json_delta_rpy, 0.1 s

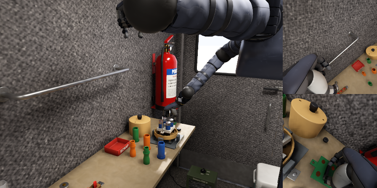R 528 -193 793, 0 1 -100, 99 12 0, 15, tips 15 26 124, 15 68 125, 7 45 63, -10 43 56, -22 42 51. L 426 281 1314, 0 0 -100, -100 0 0, 29, tips 15 -17 125, 15 -77 126, 6 -44 74, -10 -40 66, -21 -39 60. Base. Camera -20 852 1305, 57 -78 -27, -81 -58 -2

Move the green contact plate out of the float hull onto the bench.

{"right": {"position": {"x": 0.2, "y": -0.2, "z": -3.5}, "grip": 0.00, "thumb": {"thumb_x": -0.1, "thumb_y": -1.6, "thumb_z": 0.9}, "index": {"index_x": -0.4, "index_y": 1.9, "index_z": 0.9}}}
